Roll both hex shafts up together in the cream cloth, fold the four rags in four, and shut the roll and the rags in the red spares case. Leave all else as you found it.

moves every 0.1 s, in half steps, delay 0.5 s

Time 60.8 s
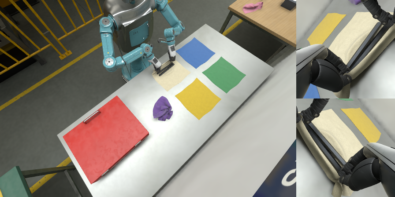C567 R507746425495600507579508439000t511545622i520552625m504551624e424698403 L538746450495600507457491590000t514453621i520444626m504447624e558732527

R520504473518500514500 L519504475520500514500
R519504475518500512500 L519504475518500512500m500508496
R517506477516500511500 L516504479514500511500
R514504480510500510500 L514504482510500510500t505480490i500522490m501508496e502476478
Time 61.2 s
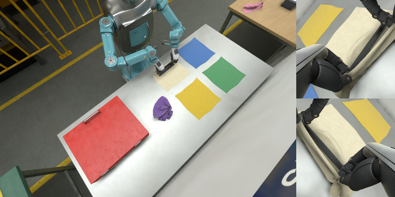C567 R511746420484597520577524441000t511544622i520551625m504551624e429695403 L541746446485597520459476588000t514453621i520444626m504447624e558728520

R511502486507500507500 L513504486509500508500i500522490e507476485
R508502489505500503500 L510504490505500505500e506478489
R506504491504500503500 L508504491504500503500e505484493
Le505490497
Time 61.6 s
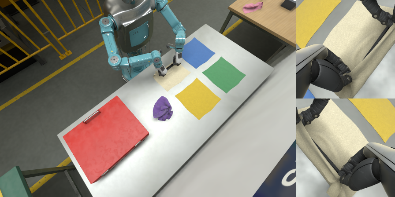C567 R515746416475591532574540445000t511545622i520551625m504552624e435694404 L545746441475591532462460583000t513453621i520444626m503447624e557723512

hold
hold
hold
hold
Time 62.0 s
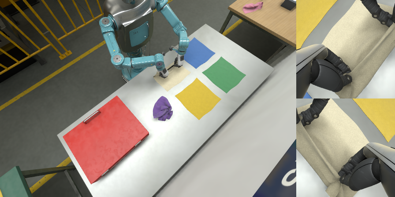C567 R517747413470588537572546448000t511545622i520551625m504552624e440694406 L547747438470588538465453581000t514453621i521444626m504446625e558718508

hold
R500500498
hold
R500500498
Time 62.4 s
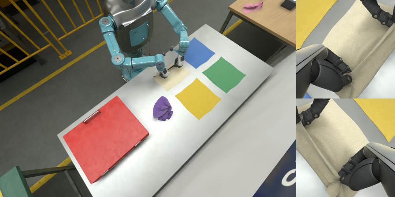C567 R517747413470588537571547448000t511545622i520551625m504552624e441694406 L547747438470588538465453581000t514453621i521445626m504446625e558717508

hold
hold
hold
hold
hold
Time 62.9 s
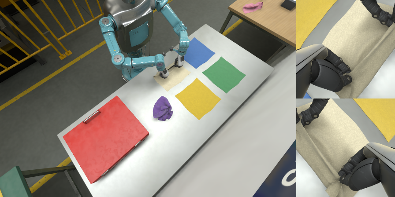C567 R517747413470588537571547448000t511545622i520551625m504552624e441694406 L547747438470588538465453581000t514453621i521445626m504446625e558717508

hold
hold
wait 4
Lm501509495
hold
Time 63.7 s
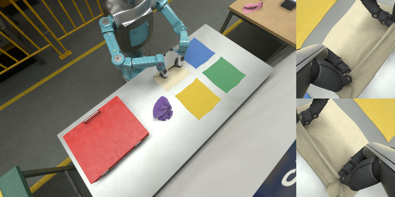C567 R517747412470588537571547448000t511545622i520551625m504552624e441694406 L547747438470588538465453581000t514453621i521445626m504446625e558717508

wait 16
R503500495498500498500 L505500495496500497500
R508502489495500495500 L508500489495500495500
R511502486491500492500 L511502486491500492500
R511502484489500492500 L513502484489500492500
R512502482488500489500 L513502484487500491500
R514504482486500489500 L516502483486500489500
R514506482484502489500 L514506482484500487500
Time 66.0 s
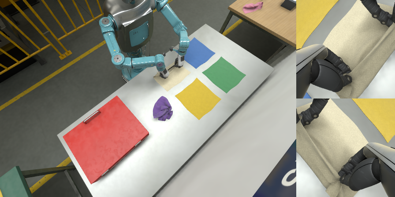C567 R518747412471588537572546448000t511545622i520551625m504552624e441694406 L548747437471588537464454581000t514453621i521445626m504446625e558717508

R513506484484500489500 L514506482484500487500
R511508486484500487500 L511508486484500489500
R509510487486500487500 L510510490486500489500
R506510491490500490500 L507512493487500491500
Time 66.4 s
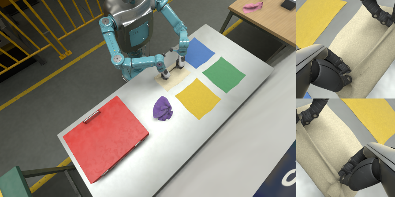C567 R520748408477593529575536444000t511545622i520551625m504552624e440694406 L551748434477593530462463585000t514453622i521445626m504446625e559717509

R503510495491500494500 L505508495491500494500
R502506498495500497500 L503504496495500497500
L500502500t505479489
hold
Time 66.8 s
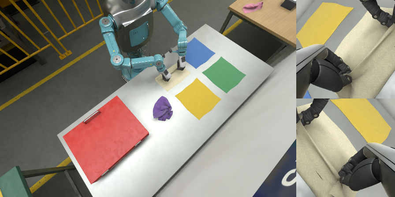C567 R523749404485597519577523441000t511545622i520551625m504552624e439695406 L554749430485597519459476588000t514453622i521445626m504446625e559719511

hold
hold
hold
R500500498496500497500t507520491i500485493m500495497 L502500498496500497500t504483491i498517492m500507496
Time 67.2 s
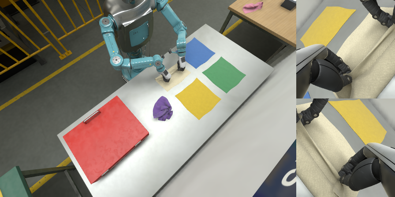C567 R524751403489598514578517440000t511545622i520551625m504551624e437697406 L555751429489598514458483589000t514454622i521445626m504446625e559721513

R503500496493500495500t505503498i501499498m500505500e496494497 L503500495495500495500t503499498i499504497m500497499
R505500495493500495500t505482502i502518501m500518502 L504500493493500493500t502518502i501488500m500487500
R507498493493500495500t505479502i502516501m500515501 L504498493493500495500t503524503i503485500m501487500
R507500495493500495500t504476502i501519500m500515500 L504498493493500495500t502524503i502482501m500485501
R505500495493500495500t501488501i501509500m500507500 L504498493491500494500t500512501i501491500m500491501
R505498495493500493500t500496500i501504500 L503500495491500494500t500504500i500497500m500496500
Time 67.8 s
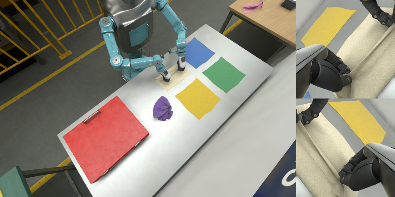C567 R525751403490599512578515439000t509544622i518552625m504552624e437697406 L555751428490599512458485589000t512454622i519445626m503446625e559721514

R505498497493500493500 L501498496493500495500m500499500
R504496499491500494500t500501500 L500496498493500495500
R502494500491500494500 L500494498493500493500t500499500
R500488502491500492500 L500488500491500492500
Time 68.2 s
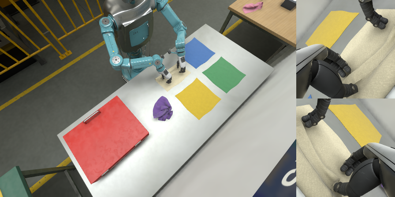C567 R526751402494600507579509439033t515522624i521570625m504570625e437696405 L556751427494600507457491590034t515478624i521428626m504430625e559722514

R496484501489500492500 L497482504489500492500
R493480505489500492500 L495480507489500492500
R490478508489500492500 L494480511489500492500
R490482510491500492500 L493484513489500492500
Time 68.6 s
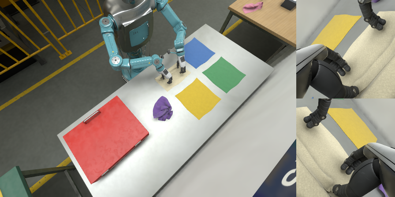C567 R527750401499600501579501439036t515521624i521572626m504572625e436697405 L557750426499600501457498590037t515479624i521427625m504428625e559723516

R490488510493500495500 L493488513491500494500
R493494507496500497500 L496494509
L497498504
hold
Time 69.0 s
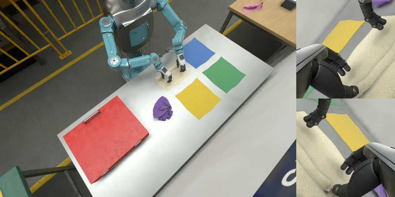C567 R526747401505600494579492439036t515521624i521572626m504572625e433697404 L556746426505600494457508590036t515478624i521427625m504428625e560724518

R502500500500500500500
hold
R500500502 B501500500
R495500503 L497500504 B502500500
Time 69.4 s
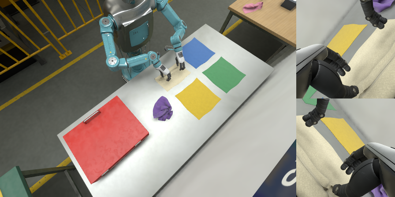C567 R525744403509599489578487439036t515521624i521572626m504572625e430697404 L555744428508599489458514589036t515478624i521427625m504428625e561725521

R493502507 L495500507 B505500500
R492502511 L492502511 B507500500
R489502514 L489502514 B509500500
R486500518 L486500518 B510500500
R484500521e493496496 L484498521 B512500500
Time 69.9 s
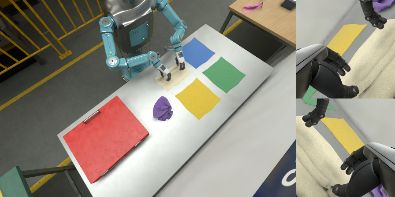C567 R525744403509599489578487439036t515521624i521572626m504572625e430697404 L555744428508599489457514589036t515478624i521427625m504428625e561725521

R481500523 L483502523 B514500500
R481500523 L481502523e506502513 B515500500
R481500525 L479500522 B515500500
R479500524 L479498524 B515500500
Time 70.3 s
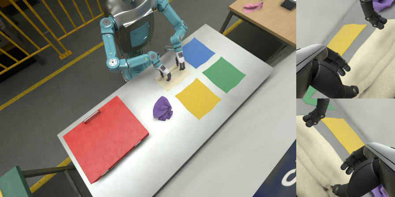C567 R525744403509599489578487439036t515521624i521572626m504572625e431698401 L555744428508599489457514589036t515478624i521427625m504428625e563726520

R481502525 L480500527 B515500500
R481502525 L481502525 B515500500
R481500525 L481502523 B514500500
R484498521 L484500521 B513500500
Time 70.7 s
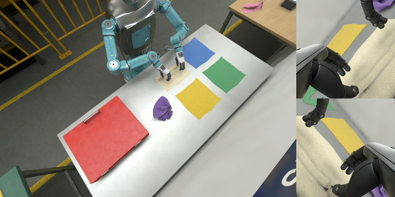C567 R525744403509599489578486439036t515521624i521572626m504572625e432697396 L555744428508599489457514589036t515478624i521427625m504428625e567727519

R486500518 L486500520 B512500500
R487500516 L487500516 B510500500
R489500514 L489500512 B508500500
R492500509 L492500511 B506500500
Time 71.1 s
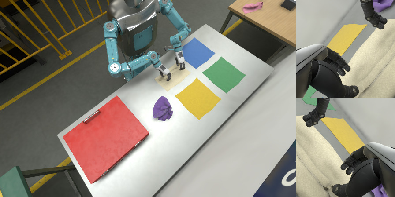C567 R525744403509599489578486439036t515521624i521572626m504572625e435698391 L555744428508599489457514589036t515478624i521427625m504428625e571729516

R495500505
L498500502
R500500502
hold
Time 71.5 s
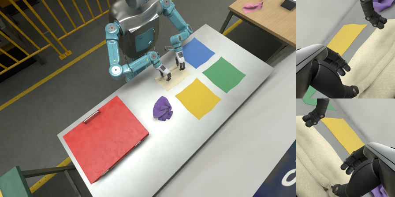C567 R525744403509599489578486439036t515521624i521572626m504572625e437699387 L555744428508599489458514590036t515478624i521427625m504428625e574730514

hold
R500500500
hold
hold
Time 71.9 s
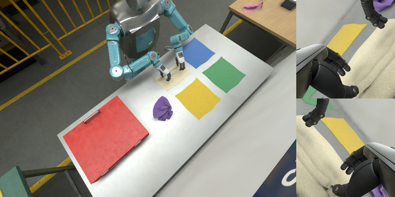C567 R525744403509599489578487439036t515521624i521572626m504572625e437699386 L555744428508599489457513589036t515478624i521427625m504428625e575730513

R500500502 L500500502t500501500m500499500
R495500507496500497500t500496500i500504500m500504500 L495500507496500497500t500504500i500496500m500496500
R489500516493500495500 L487500514493500495500
R481500525489500492500 L479500522489500492500
R478498528487500491500 L477498526488500489500
R477500532488502489500 L474500528488500489500
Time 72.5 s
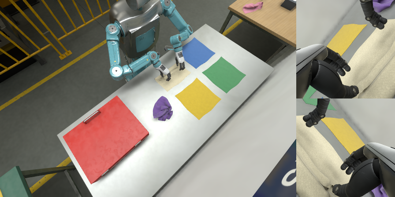C567 R525744403509599489578487439036t515521624i521572626m504572625e437700386 L555744428508599489457513590036t515478624i521427625m504428625e574730513

R477502532488502489500 L474500528488500489500
R480506527487500491500 L479508524489500492500
R486512520491500494500 L484516517491500494500
R491524513e501514504 L492524511
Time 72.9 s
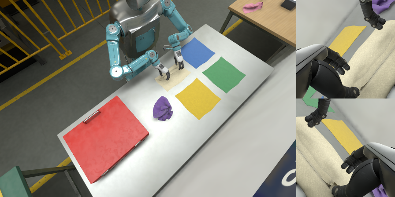C567 R523744406512598485578481440043t515518624i521576626m504576625e436701386 L552744431512598484458519589043t515482624i521424625m504424625e574732516

R495532507498500500500e499512504 L495530505498500498500
R498526502 L498526502
R500518500 L500518500
R500510500 L500510500
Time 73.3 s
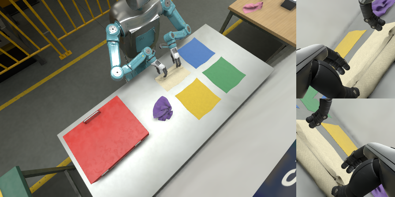C567 R518744412519595476575470442044t515518624i521576626m504576625e436706388 L548744436519595476460530587044t515482624i521424625m504424625e572735521

hold
hold
hold
R500504498502500500500t501506500i500494500m500494500 L500504498502500502500t500495500i500506500m500505500
